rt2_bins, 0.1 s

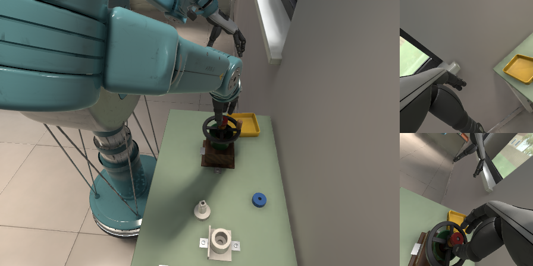R 425 -146 974, 1 0 -100, 41 91 1, 33, tips 15 23 124, 24 71 125, 6 71 125. L 422 164 985, 0 0 -100, -100 0 0, 96, tips 15 12 123, 21 -106 124, 4 -106 125. Base. Camera 386 -591 1387, -3 67 -74, 100 7 2

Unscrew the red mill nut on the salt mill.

0 127 128 128 128 129 110 167 128 128 128 128 128 128 128 128 128 128 128 128 128 128 128 0 128 128 128 128 128 128 128 128 128 128 128 128
